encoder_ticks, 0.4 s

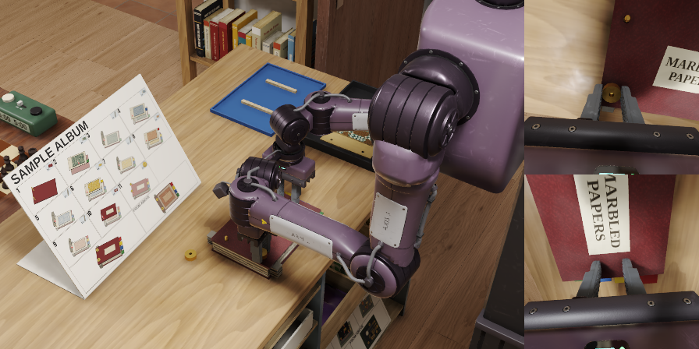R joints 9 -2 -23 79 -39 -87 -29, 434 -35 50, 0 0 -100, 100 0 0, 30. L joints -2 0 -3 92 -69 -90 -101, 387 140 55, -1 0 -100, 11 -99 0, 25. Torso joints 926. Base. Camera -229 1032 1204, 43 -62 -65, -83 -56 0
2146,2030,1791,2951,1605,1057,1722,30,2023,2052,2014,3094,1258,1025,895,25,926,0,0,2048

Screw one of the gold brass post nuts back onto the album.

2147,2032,1789,2947,1606,1058,1723,30,2031,2054,2012,3086,1233,1027,607,40,926,0,0,2048
